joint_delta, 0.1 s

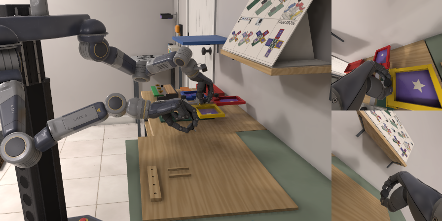R joints 23 43 -63 89 9 -31 22, 631 36 162, 63 29 -72, 56 47 68, 18, tips 15 29 124, 24 62 125, 6 62 125, -10 43 56, -22 42 51. L joints 74 63 -72 95 27 -98 72, 469 494 108, 1 -1 -100, -37 -93 0, 21, tips 14 -29 125, 24 -64 126, 6 -65 126, -10 -40 66, -21 -39 60. Torso joints 535. Base. Camera 1069 -808 517, -50 81 -31, 85 52 -2

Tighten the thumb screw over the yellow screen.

R500500500501500500500485t502512497i498493498m500495498r499500500l500500500 L490502502491499485510485t501495498i499501499m500503498r500500500l501500500 B500500500
